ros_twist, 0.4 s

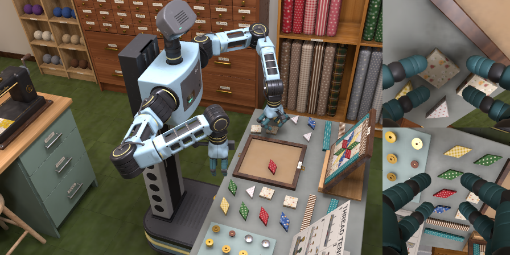R 350 -336 262, 0 0 -100, -27 96 0, 30, tips 19 -23 131, 19 23 131, -19 23 131, -19 -23 131. L 423 162 51, 1 0 -100, -75 -66 0, 33, tips 19 25 109, 19 -24 109, -19 -24 110, -19 25 110. Base. Camera 704 -1212 1250, -35 68 -64, 92 38 -10

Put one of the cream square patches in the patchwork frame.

right_twist: {linear: {x: 0.000, y: 0.001, z: 0.000}, angular: {x: 0.00, y: 0.00, z: 0.00}}
right_gripper: {position: 0.030}
right_thumb: {thumb_x: 0.000, thumb_y: 0.000, thumb_z: 0.000}
right_index: {index_x: 0.000, index_y: 0.000, index_z: 0.000}
right_middle: {middle_x: 0.000, middle_y: 0.000, middle_z: 0.000}
right_ring: {ring_x: 0.000, ring_y: 0.000, ring_z: 0.000}
left_twist: {linear: {x: -0.010, y: 0.036, z: -0.016}, angular: {x: -0.02, y: 0.00, z: 0.06}}
left_gripper: {position: 0.033}
left_thumb: {thumb_x: 0.000, thumb_y: 0.000, thumb_z: 0.000}
left_index: {index_x: 0.000, index_y: 0.000, index_z: 0.000}
left_middle: {middle_x: 0.000, middle_y: 0.000, middle_z: 0.000}
left_ring: {ring_x: 0.000, ring_y: 0.000, ring_z: 0.000}
cmd_vel: {linear: {x: 0.000, y: 0.000}, angular: {z: 0.000}}
